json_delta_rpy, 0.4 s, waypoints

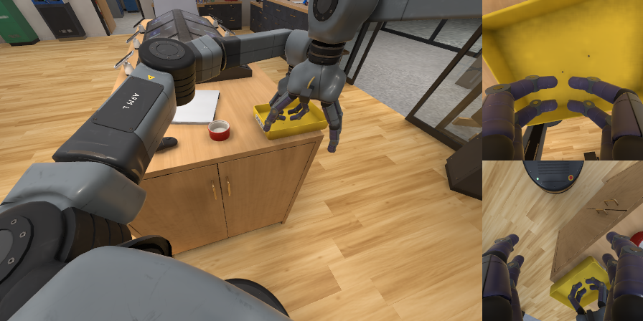R 529 76 183, 0 0 -100, 0 100 0, 151, tips 22 -87 176, 22 87 176, -22 87 176, -22 -87 176. L 776 171 49, 0 0 -100, 50 -87 0, 16, tips 22 17 156, 22 -18 156, -22 -18 156, -22 17 156. Camera 119 37 485, 59 32 -74, 47 -88 0

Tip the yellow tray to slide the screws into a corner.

{"right": {"position": {"x": 0.5, "y": 0.4, "z": -0.3}}, "left": {"position": {"x": -1.4, "y": -0.3, "z": -50.9}, "rotation": {"roll": 0.0, "pitch": 0.1, "yaw": 0.0}, "grip": 0.11, "thumb": {"thumb_x": 0.0, "thumb_y": -0.1, "thumb_z": 0.0}, "index": {"index_x": 0.0, "index_y": -0.4, "index_z": -0.1}, "middle": {"middle_x": 0.0, "middle_y": -0.3, "middle_z": -0.1}, "ring": {"ring_x": 0.0, "ring_y": 0.3, "ring_z": -0.1}}}
